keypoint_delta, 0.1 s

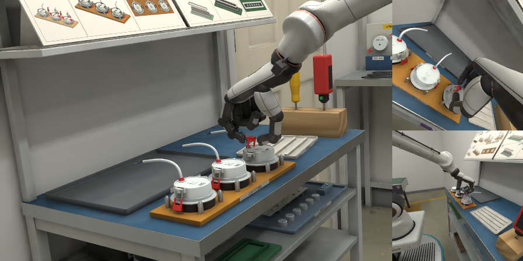R 100 298 1158, 1 99 12, -83 -6 56, 14, tips 25 41 155, 25 92 157, 9 61 105, -14 57 93, -31 55 84. Base. Camera 372, -2 22 98, 100 9 0

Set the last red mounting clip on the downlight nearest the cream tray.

R501500500503500498495500503t500500500i500500500m500500500r500500500l501500500 B500500500
